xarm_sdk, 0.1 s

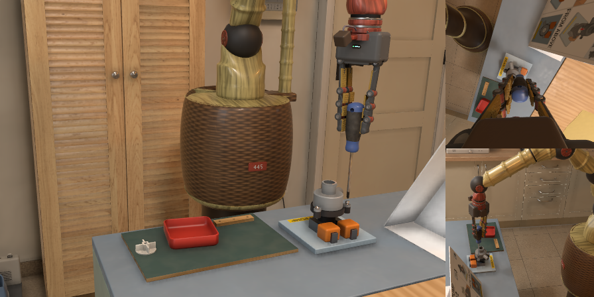R 689 2 249, 1 -1 -100, 86 50 0, 30. Base. Camera 1520 -568 445, -91 32 -26, 32 95 2
arm.set_servo_cartesian([688.9, 1.7, 249.5, -179.9, 0.9, 120.1])
arm.set_gripper_position(196)
base.move(0.0, 0.0, 0.0)

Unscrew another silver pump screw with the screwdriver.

arm.set_servo_cartesian([692.3, 1.7, 248.6, -179.8, 0.9, 90.6])
arm.set_gripper_position(135)
base.move(0.2, -0.1, 0.0)
